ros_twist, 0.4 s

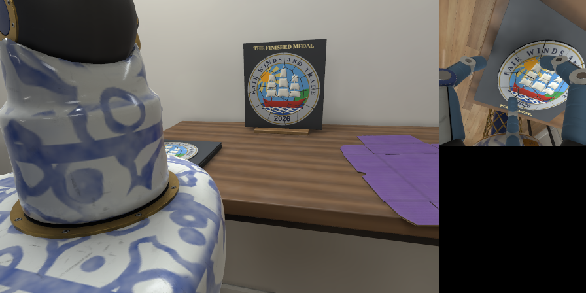R 448 213 65, 0 0 -100, -7 -100 0, 84, tips 0 -49 147, 44 25 146, -44 25 147. Base. Camera -176 -211 246, 90 31 -30, 31 -95 -5

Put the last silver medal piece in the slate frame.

twist: {linear: {x: 0.011, y: -0.024, z: 0.081}, angular: {x: -0.01, y: 0.01, z: 0.04}}
gripper: {position: 0.118}
thumb: {thumb_x: 0.000, thumb_y: -0.026, thumb_z: 0.002}
index: {index_x: 0.019, index_y: 0.010, index_z: 0.000}
middle: {middle_x: -0.022, middle_y: 0.013, middle_z: 0.000}
cmd_vel: {linear: {x: 0.000, y: 0.000}, angular: {z: 0.000}}
